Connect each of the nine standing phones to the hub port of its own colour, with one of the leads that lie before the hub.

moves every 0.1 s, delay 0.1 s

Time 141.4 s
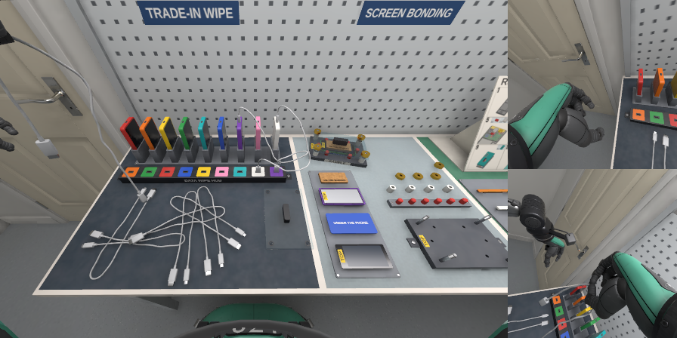C549 R427514315475594522428467562000t518538607i519551608m506545564r490542557l478541552e541488285 L375558324523596516557500418026t515481624i515424625m506456575r490460566l479461560e372541215 E500543

hold
hold
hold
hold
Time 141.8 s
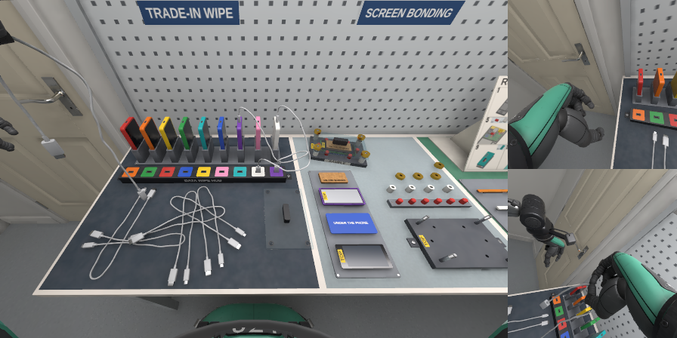C549 R427514315475594522428467562000t518538607i519551608m506545564r490542557l478541552e541488285 L375558324523596516557500418026t515481624i515424625m506456575r490460566l479461560e372541215 E500543

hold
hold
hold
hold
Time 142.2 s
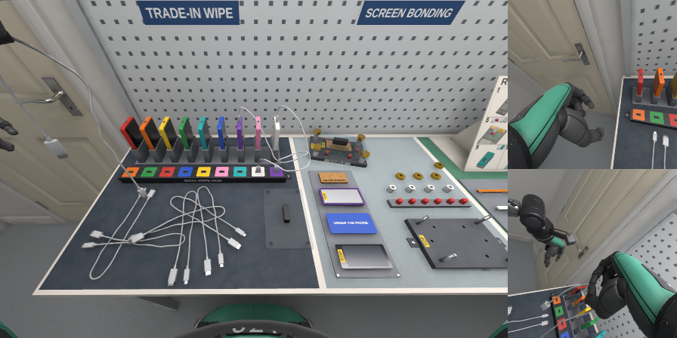C549 R427514315475594522428467562000t518538607i519551608m506545564r490542557l478541552e541488285 L375558324523596516557500418026t515481624i515424625m506456575r490460566l479461560e372541215 E500543

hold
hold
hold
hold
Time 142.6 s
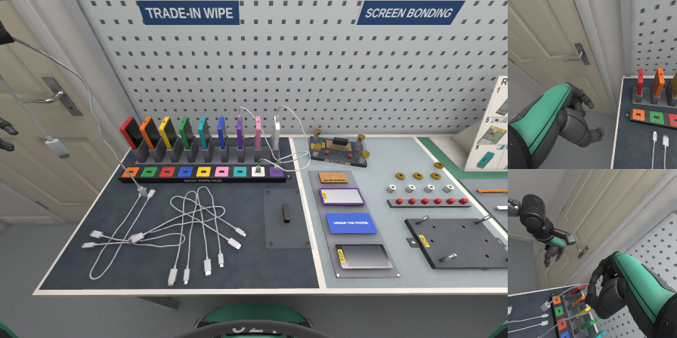C549 R427514315475594522428467562000t518538607i519551608m506545564r490542557l478541552e541488285 L375558324523596516557500418026t515481624i515424625m506456575r490460566l479461560e372541215 E500543

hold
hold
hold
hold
